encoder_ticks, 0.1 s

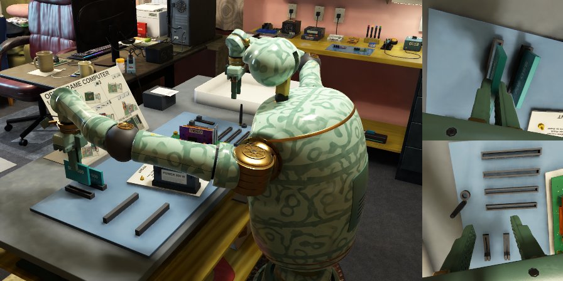R joints 136 75 -102 106 -127 135 -28, 442 -414 1004, -1 -1 -100, -17 99 -1, 49. L joints 113 24 -97 48 -119 114 -14, 666 249 934, 0 -1 -100, 0 -100 1, 8. Torso joints 196. Base. Camera -240 1085 1595, 42 -80 -44, -88 -47 2
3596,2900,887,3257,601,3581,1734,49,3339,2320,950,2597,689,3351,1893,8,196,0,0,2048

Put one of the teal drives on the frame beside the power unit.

3596,2901,887,3257,600,3581,1734,49,3408,2306,927,2589,696,3423,1861,0,196,0,0,2048
